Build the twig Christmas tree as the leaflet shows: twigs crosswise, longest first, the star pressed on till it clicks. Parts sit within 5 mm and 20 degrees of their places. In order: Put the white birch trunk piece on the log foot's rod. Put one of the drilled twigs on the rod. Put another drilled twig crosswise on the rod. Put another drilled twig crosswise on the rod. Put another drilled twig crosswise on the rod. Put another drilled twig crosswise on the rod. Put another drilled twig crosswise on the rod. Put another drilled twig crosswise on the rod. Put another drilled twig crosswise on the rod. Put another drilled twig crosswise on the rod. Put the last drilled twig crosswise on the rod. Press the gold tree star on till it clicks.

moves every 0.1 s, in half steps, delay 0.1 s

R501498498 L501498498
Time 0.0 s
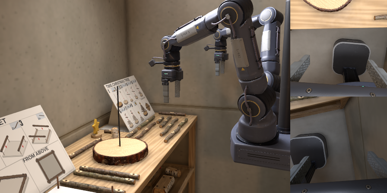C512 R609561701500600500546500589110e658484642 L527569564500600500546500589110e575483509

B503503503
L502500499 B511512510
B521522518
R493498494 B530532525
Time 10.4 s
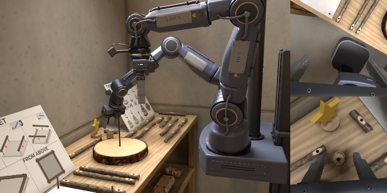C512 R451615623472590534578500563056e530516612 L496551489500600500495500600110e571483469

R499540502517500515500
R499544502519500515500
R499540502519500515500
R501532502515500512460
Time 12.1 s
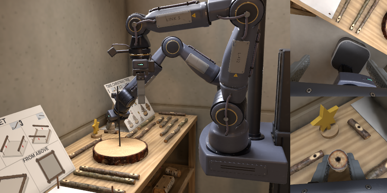C512 R453614623459576549577500564033e530514596 L496551489500600500495500600110e571484469

R558410499500494500500
R552410493500494500500
R539406486500496500500
R528400474500496500500
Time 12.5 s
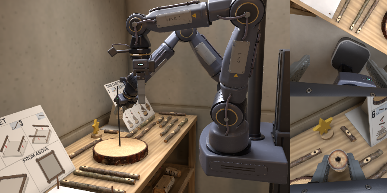C512 R465592621456576547573501568033e549494600 L496551489500600500495500600110e571484469

R519400468501496498500
R510402463501496498500
R505404458500494500500
R503406449500492500500
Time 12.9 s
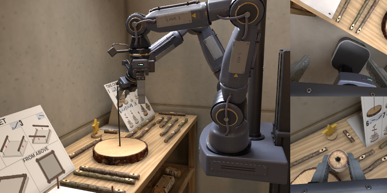C512 R467571613454577545570500571033e561487603 L496551489500600500495500600110e571484469

R506412439500492500500
R508418430500492500500
R510426424500490500500
R511436420500488500500
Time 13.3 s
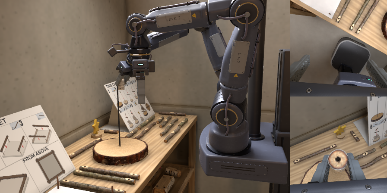C512 R468555600452577542566500575033e566485602 L496551489500600500495500600110e571484469

R512444423500488500500
R512456433500488500500
R510472453499492502500
R507486475499496502500
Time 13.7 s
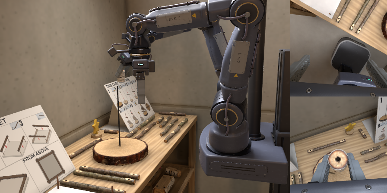C512 R470544585449577538559500581033e569483599 L496551489500600500495500600110e571484469

hold
hold
R501498502
R501498498
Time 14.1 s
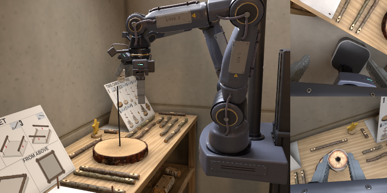C512 R471543583448577537559500581033e569483598 L496551489500600500495500600110e571484469

R491502481
R478508465
R481518470
R491526485
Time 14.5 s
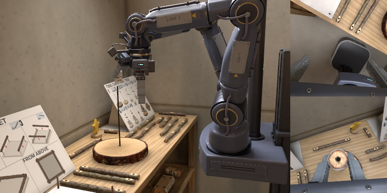C512 R467545577448577538559500581033e564485594 L496551488500600500495500600110e571484469

R501526496
R502532501
R501550502
R501574502
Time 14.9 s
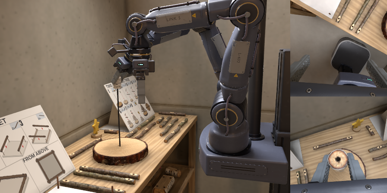C512 R467552577448577537559500581033e563486592 L496551489500600500495500600110e571484469

R501590502e472514488
R501604502e465518483
R501606502e463522476
R501610502
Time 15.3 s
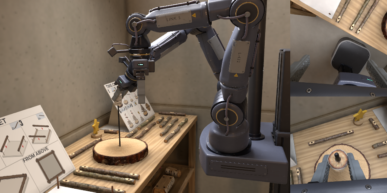C512 R467572577448577538559500581033e558489589 L496551489500600500495500600110e571483469

R503610503
R503608503
R501606502
R501604502
